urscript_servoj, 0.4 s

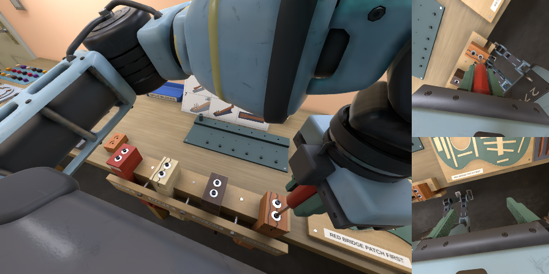R joints 40 115 23 126 132 -102 43, 291 -365 303, 0 0 -100, 0 -100 0, 110. L joints 131 -1 -76 104 107 -100 -143, 317 -80 212, 0 0 -100, -95 -31 0, 26. Torso joints 403. Base. Head 20 48. Camera 188 27 446, 63 23 -74, 34 -94 0
servoj([0.6939, 1.9991, 0.4031, 2.1955, 2.2977, -1.7815, 0.7459]) # right
rq_move(0) # right
servoj([2.2858, -0.0243, -1.3303, 1.8131, 1.8681, -1.7366, -2.5018]) # left
rq_move(194) # left
set_torso([0.403])
set_base([0.000, 0.000, 0.0000])
set_head([0.3498, 0.8391])

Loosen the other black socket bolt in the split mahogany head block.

servoj([0.6925, 1.9976, 0.4016, 2.1962, 2.2959, -1.7809, 0.7457]) # right
servoj([2.3743, -0.0087, -1.4148, 1.8181, 1.9304, -1.6382, -1.6413]) # left
rq_move(255) # left
set_head([0.3486, 0.8389])
